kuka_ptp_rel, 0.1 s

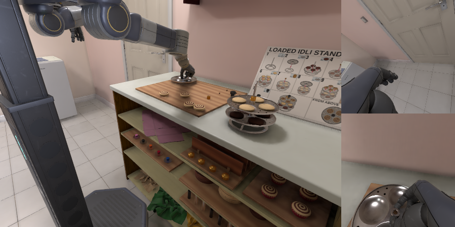R joints 1 75 -95 28 65 -31 73, 765 -10 922, 17 47 -87, 94 -34 0, 6, tips 15 31 124, 16 61 125, 7 44 68, -10 40 60, -21 39 54. L joints -1 103 71 111 -74 -93 -72, 335 505 1166, 0 0 -100, -79 -61 0, 96, tips 15 12 123, 21 -106 124, 4 -106 125, -13 -107 122, -28 -104 102. Torso joints 632. Base. Camera -237 -687 1230, 70 56 -44, 62 -78 -1

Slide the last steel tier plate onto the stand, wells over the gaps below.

R: PTP_REL {A1 0.39, A2 0.44, A3 0.03, A4 0.86, A5 -0.29, A6 -0.56, A7 0.44}
R: GRIP(0.0)
